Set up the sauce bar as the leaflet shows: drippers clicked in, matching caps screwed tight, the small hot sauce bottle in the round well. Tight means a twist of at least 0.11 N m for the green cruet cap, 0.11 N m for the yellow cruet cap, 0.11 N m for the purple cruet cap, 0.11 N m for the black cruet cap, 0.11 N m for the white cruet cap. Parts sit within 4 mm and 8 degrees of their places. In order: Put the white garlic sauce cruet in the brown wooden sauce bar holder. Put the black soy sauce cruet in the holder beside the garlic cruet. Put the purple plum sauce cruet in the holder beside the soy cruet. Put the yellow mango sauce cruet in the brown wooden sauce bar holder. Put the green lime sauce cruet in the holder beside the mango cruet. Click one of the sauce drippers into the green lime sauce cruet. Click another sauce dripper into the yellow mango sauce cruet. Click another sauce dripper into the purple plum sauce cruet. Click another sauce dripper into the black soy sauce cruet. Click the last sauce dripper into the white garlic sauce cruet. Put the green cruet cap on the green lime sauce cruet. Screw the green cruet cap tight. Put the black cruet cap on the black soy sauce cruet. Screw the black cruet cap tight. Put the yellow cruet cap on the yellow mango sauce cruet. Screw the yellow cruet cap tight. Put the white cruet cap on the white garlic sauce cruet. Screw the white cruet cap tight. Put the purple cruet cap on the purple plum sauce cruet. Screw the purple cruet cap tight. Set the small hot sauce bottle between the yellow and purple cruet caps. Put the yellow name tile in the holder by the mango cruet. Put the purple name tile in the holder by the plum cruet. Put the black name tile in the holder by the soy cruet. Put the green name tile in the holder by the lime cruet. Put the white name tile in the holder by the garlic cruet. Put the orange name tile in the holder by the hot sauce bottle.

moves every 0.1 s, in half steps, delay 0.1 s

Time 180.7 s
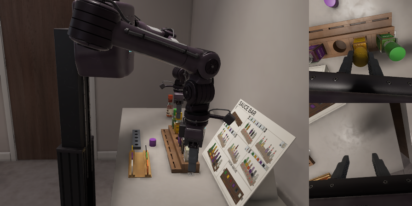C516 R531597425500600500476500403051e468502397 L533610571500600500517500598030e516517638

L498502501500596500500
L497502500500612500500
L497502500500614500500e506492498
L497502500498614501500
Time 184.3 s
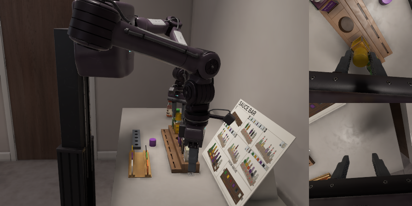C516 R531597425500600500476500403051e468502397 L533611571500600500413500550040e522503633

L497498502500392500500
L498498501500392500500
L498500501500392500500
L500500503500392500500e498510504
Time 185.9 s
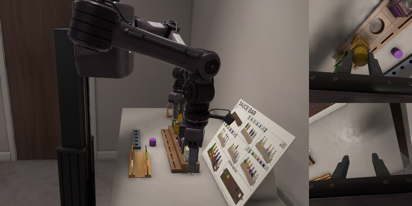C516 R531597425500600500476500403051e468502397 L533611571500600500415500448030e521507635

L497502500500608500500
L497502500500610500500e508488491
L497502500500610500500
L498502501500610500500
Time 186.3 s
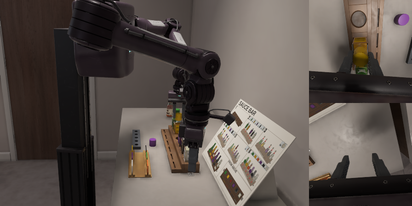C516 R531597425500600500476500403051e469501397 L533611571500600501404500528030e522504633

L497502500497610500500e507486492
L494502499498604501500
L498502501500566500500
hold
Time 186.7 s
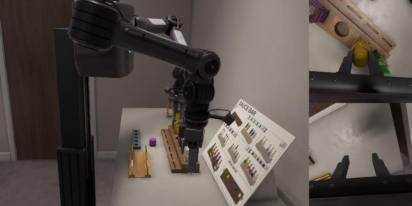C516 R531597425500600500476500403051e468502397 L533611571500600500444500583031e523501633

hold
hold
L500502500500506500514
hold
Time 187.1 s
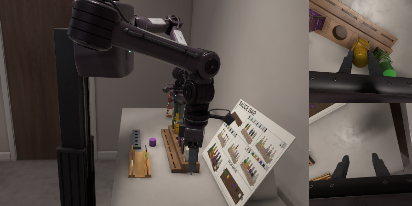C516 R531597425500600500476500403051e469502397 L533611571500600500451500587030e523501632

L500502500499504498500
hold
hold
L498500501
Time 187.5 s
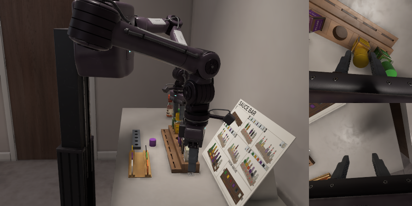C516 R531597425500600500476500403051e469502397 L533612571500600500453500588044e523501632

hold
hold
hold
hold
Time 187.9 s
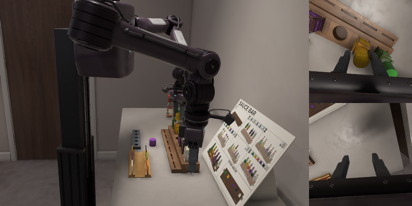C516 R531597425500600500476500403051e468502397 L533612571500600500453500588044e523501632

hold
L501470504500498500500
L503444510500494500508
L515442536500474500500
L527456565500454500500
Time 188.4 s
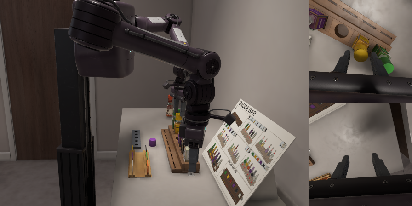C516 R531597425500600500476500403051e468502397 L534605572500600500451500587044e521498635

L538480582500440500500
L541504590500434500500
L542518591500434500500
L542522588500434500500
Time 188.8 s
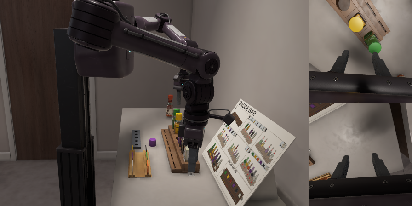C516 R531597425500600500476500403051e468502397 L541600588500600500419501559052e508499645

L541522587500434500500
L541522587500436500500
L541522587502436499500
L541522587502434499500e498518501
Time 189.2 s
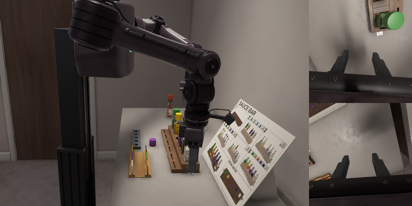C516 R531597425500600500476500403051e468502397 L551606608500600499401500512052e500502650

L541524587500434500500e504518499
L542524588500436500500
L544522587502436499500
L540522585502436499500
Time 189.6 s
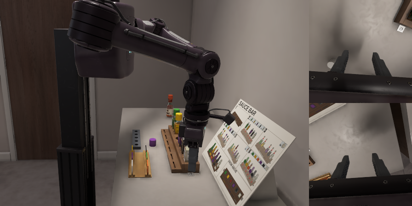C516 R531597425500600500476500403051e468502397 L562612630500600499410499457052e501506649

L540522585502436499500
L540522585502436499500
L538528579502440499500
L533534570500446500500
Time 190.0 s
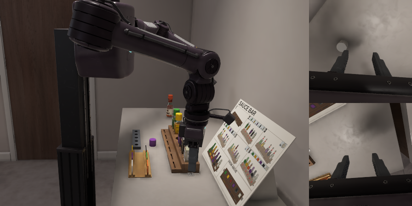C516 R531597425500600500476500403051e468502397 L571617647500600500437500422052e507509646

L522536546502464499500
L510534523502482499500
L502518509
hold
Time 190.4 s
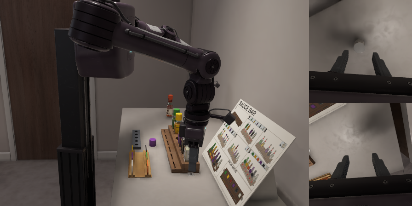C516 R531597425500600500476500403051e468502397 L576626658499600500462499407052e515516639

hold
hold
hold
L499500498
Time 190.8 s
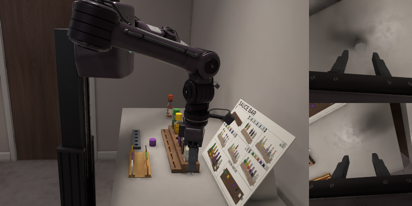C516 R531597425500600500476500403051e468502397 L576625658500600500462500407052e515516640

L499510498
L497528500
L497540500
L497544500
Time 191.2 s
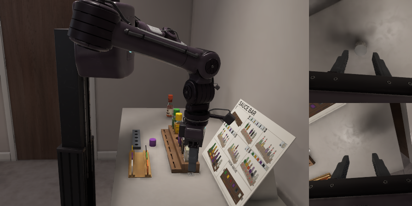C516 R531597425500600500476500403051e468502397 L576629658500600500462500408052e516518638

L498540497
L498530497
L497518500
hold
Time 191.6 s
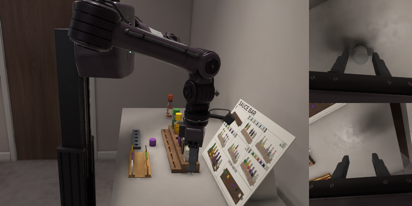C516 R531597425500600500476500403051e468502397 L577638657499600500462500408052e519524633

hold
L496496498499500498460
L496498498499500498460
L497498500500500500460
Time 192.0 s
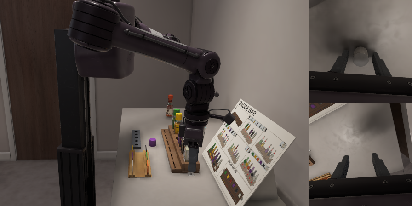C516 R531597425500600500476500403051e468502397 L576639658500600500462500408052e519525633

hold
L498498497500500500460
L498498497
hold
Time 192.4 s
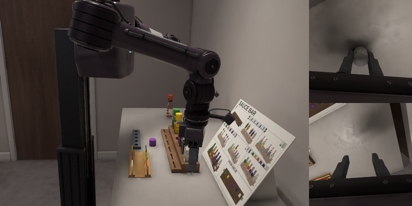C516 R531597425500600500476500403051e468502397 L577639658500600500462500408030e519525633

hold
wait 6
L493470485502496499500
L487448467500492500500
L480448437500486500500
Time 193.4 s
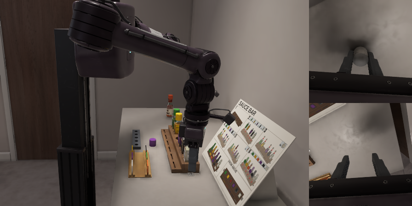C516 R531597425500600500476500403051e468502397 L576637656500600500463500407030e517523635

L475460411500480500500
L475466398500478500500e483478518
L473470395498478501500e492482509
L474472397498478501500
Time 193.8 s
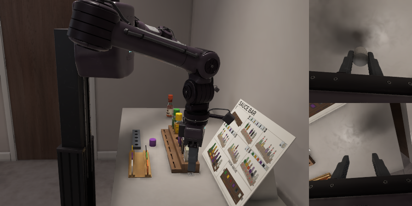C516 R531597425500600500476500403051e468502397 L572627639501600500476500403030e510515643

L474472397500478500500
L472472398500478500500
L472472398498478501500
L472472398498478501500
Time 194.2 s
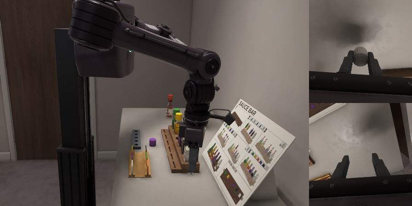C516 R531597425500600500476500403051e468502397 L567621616501600500493500400030e509513644

L474470397500476500500
L474472397500476500500
L474472397500478500500e542500466
L472472398500478500500
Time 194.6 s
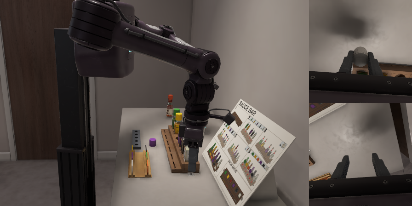C516 R531597425500600500476500403051e468502397 L560614590500600500513500401030e516514639

L473470399498478501500
L472472398498478501500
L474472397500476500500e557486433
L473472399500476500500e560466424
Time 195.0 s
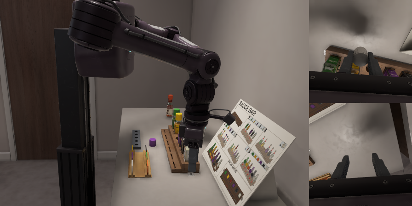C516 R531597425500600500476500403051e468502397 L555609570500600500527500404030e523515632

L473470399500478500500e555462420
L472472398498478501500e549470412
L472472398498478501500e544466406
L473470399500476500500e536460402
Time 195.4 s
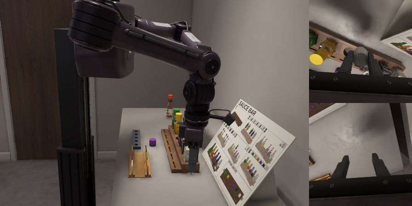C516 R531597425500600500476500403051e468502397 L550603547500600500543500410030e535508614

L475470401500476500500e527464397
L473470399498478501500e517464401
L472470401497478500500e508460398
L474472407499478498500e500466402
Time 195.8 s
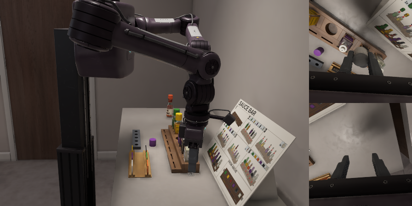C516 R531597425500600500476500403051e468502397 L545596524500600500559500419030e541499592

L476476413500480500500e495482408
L480480427498484501500e492488428
L484490447497488500500e490486444
L490504470499492498500e492496460
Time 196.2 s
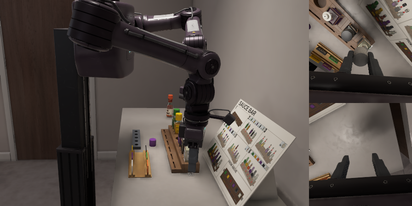C516 R531597425500600500476500403051e469502397 L539591503500600500571500429030e540492570

L494514489500496500500e496508475
L498512497
hold
hold
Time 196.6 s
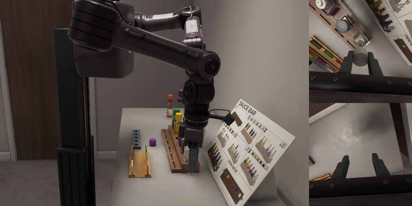C516 R531597425500600500476500403051e469502397 L539593499500600500573500432030e540493567

hold
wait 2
L496498505
L498498507
hold
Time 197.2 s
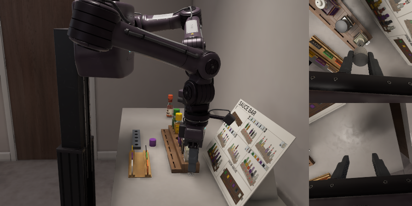C516 R531597425500600500476500403051e468502397 L538593499500600500573500431030e540493567

hold
hold
L498518501
L498538501
